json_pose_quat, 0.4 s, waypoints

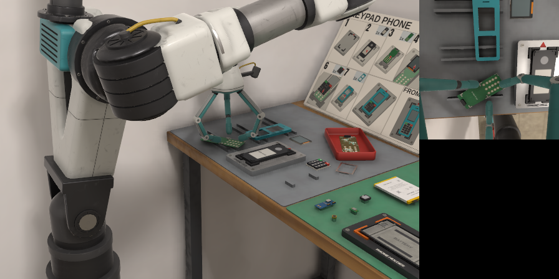R 417 131 -2, 4 -4 -100, -48 -87 1, 47, tips 0 -30 167, 26 15 168, -26 15 168. Camera -221 -925 537, 44 81 -39, 87 -49 -1
{"arm": {"position": [0.417, 0.131, -0.002], "rotation": [0.014, 0.968, -0.250, 0.024], "gripper": 0.047, "thumb": [0.000, -0.030, 0.167], "index": [0.026, 0.015, 0.168], "middle": [-0.026, 0.015, 0.168]}}

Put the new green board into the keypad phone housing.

{"arm": {"position": [0.418, 0.131, -0.011]}}
